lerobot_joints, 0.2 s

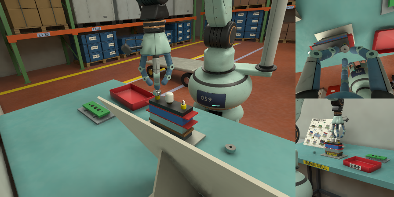R joints 8 14 101 2 56 139, 450 -66 165, 0 0 -100, -85 -53 0, 33, tips 0 -24 146, 21 12 146, -21 12 147. Torso joints 227. Base. Camera 898 211 357, -74 -52 -42, -55 83 -7
{"j1.pos": 8.2, "j2.pos": 13.5, "j3.pos": 100.9, "j4.pos": 1.5, "j5.pos": 56.1, "j6.pos": 139.2, "grip.pos": 23, "thumb_x.pos": 0.0, "thumb_y.pos": -24.4, "thumb_z.pos": 146.4, "index_x.pos": 20.8, "index_y.pos": 12.2, "index_z.pos": 146.5, "middle_x.pos": -21.3, "middle_y.pos": 12.2, "middle_z.pos": 146.9, "t1.pos": 226.8, "forward.pos": 0.0, "left.pos": 0.0, "turn_left.pos": 0.0}

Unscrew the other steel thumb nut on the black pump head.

{"j1.pos": 8.3, "j2.pos": 15.1, "j3.pos": 102.0, "j4.pos": 1.6, "j5.pos": 53.5, "j6.pos": 140.1, "grip.pos": 23, "thumb_x.pos": 0.0, "thumb_y.pos": -24.2, "thumb_z.pos": 146.4, "index_x.pos": 20.6, "index_y.pos": 12.2, "index_z.pos": 146.5, "middle_x.pos": -21.0, "middle_y.pos": 12.9, "middle_z.pos": 146.4, "t1.pos": 226.8, "forward.pos": 0.0, "left.pos": 0.1, "turn_left.pos": 0.0}
